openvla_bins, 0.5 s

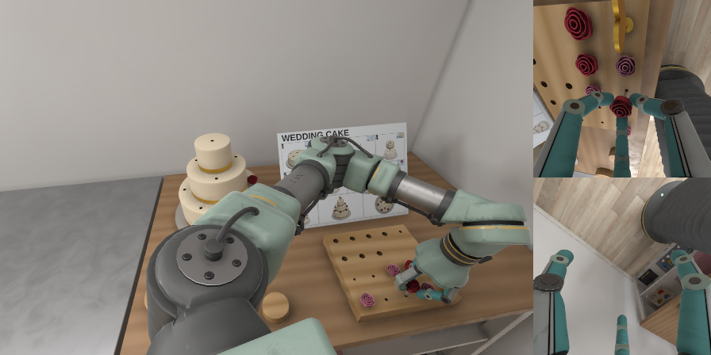R 459 379 -84, 0 80 60, -34 -57 75, 142, tips 0 -82 147, 71 41 147, -71 41 147. L 325 238 562, -11 70 71, 63 60 -50, 28, tips 0 21 146, 19 -11 146, -19 -12 146. Base. Head 70 37. Camera 611, 0 -80 -60

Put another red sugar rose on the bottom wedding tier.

128 128 128 128 128 128 255 128 128 128 128 128 128 128 128 128 73 89 136 128 128 128 23 128 128 128 128 128 128 128 128 128 128 128 128 128 128
